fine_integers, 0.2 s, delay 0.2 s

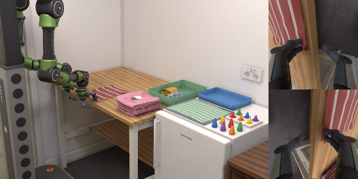R 407 -81 -8, 60 14 -79, 77 18 61, 54, tips 0 -33 146, 12 38 147, -12 38 147. L 410 106 -8, 60 -14 -79, -77 18 -61, 54, tips 0 33 146, 12 -38 147, -12 -38 147. Base. Camera -856 -2229 956, 57 75 -33, 80 -61 0
40697,-8112,-785,16442,20678,7066,5375,0,-3311,14553,1151,3750,14659,-1152,3797,14656,40955,10587,-809,-16463,20686,-7083,5405,0,3304,14571,1151,-3844,14688,-1152,-3778,14695,0,0,0

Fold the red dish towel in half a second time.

40448,-7972,-732,16197,20351,7513,4704,0,-2537,14555,1152,3745,14660,-1151,3791,14656,40498,10444,-737,-16210,20351,-7571,4353,0,2430,14574,1151,-3304,14691,-1152,-3826,14689,-9,-2,0
